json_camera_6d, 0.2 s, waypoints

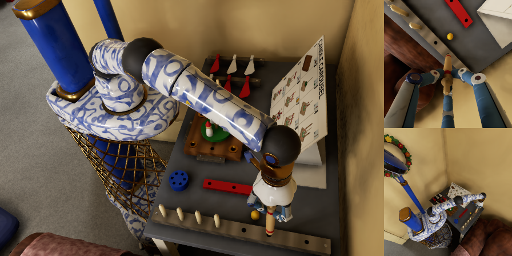R 192 192 761, 14 64 76, 99 -9 -10, 15, tips 0 -17 146, 13 7 146, -13 8 146. Base. Camera 1694, -14 -64 -75
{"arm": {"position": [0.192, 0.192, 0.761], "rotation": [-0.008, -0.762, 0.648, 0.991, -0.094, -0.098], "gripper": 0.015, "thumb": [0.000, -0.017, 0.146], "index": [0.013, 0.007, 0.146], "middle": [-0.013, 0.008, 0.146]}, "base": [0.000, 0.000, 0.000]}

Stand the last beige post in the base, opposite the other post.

{"arm": {"position": [0.182, 0.175, 0.770], "rotation": [-0.008, -0.762, 0.648, 0.991, -0.093, -0.098], "gripper": 0.001, "thumb": [0.000, -0.002, 0.139], "index": [-0.006, -0.004, 0.134], "middle": [0.006, -0.003, 0.134]}, "base": [0.000, 0.000, 0.000]}
